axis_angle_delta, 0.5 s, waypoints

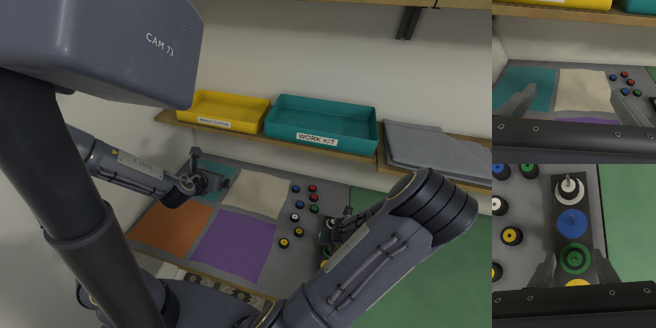R 468 -306 62, 47 -1 -88, -1 -100 0, 54. L 453 104 283, 90 -6 -44, -7 -100 0, 110. Base. Camera -117 -180 819, 74 24 -62, 32 -95 1

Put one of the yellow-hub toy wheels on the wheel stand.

right position: -0.6 7.5 2.6; rotation: -0.46 -0.49 0.74 0.1
left position: 0.0 0.1 0.0; rotation: -0.56 -0.80 -0.23 0.1
base: 0.0 0.0 0.0
